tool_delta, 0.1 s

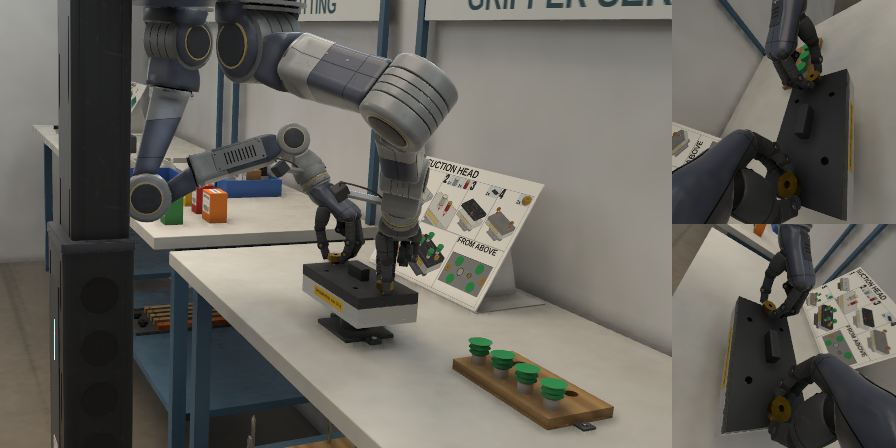R 110 392 1371, 0 100 0, 6 0 100, 21, tips 14 28 124, 24 64 125, 6 64 125, -10 41 57, -22 41 52. L 23 391 1548, 0 100 1, -91 0 41, 22, tips 15 -28 124, 24 -65 126, 6 -64 125, -10 -42 57, -22 -42 51. Base. Camera 514, 1 21 98, 100 -6 0

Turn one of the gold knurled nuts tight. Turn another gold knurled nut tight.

R501500501500500526485t505516496i499492498m500494498r499502499l500500500 L500501499500500525484t501489497i499508498m500503499r500499499l500500500 B500500500
